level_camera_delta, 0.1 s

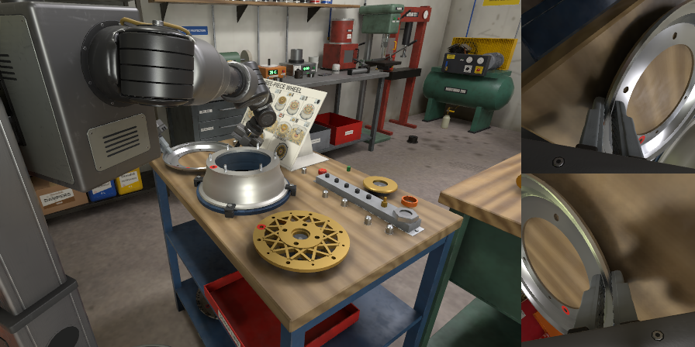R -107 455 1110, -57 82 10, 80 58 -14, 10. L -374 454 1158, 57 82 -11, 80 -58 -14, 10. Base. Camera 477, 0 43 90, 100 1 0

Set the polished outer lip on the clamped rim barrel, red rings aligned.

R501498500500500499490 L500499500500500501490 B500500500
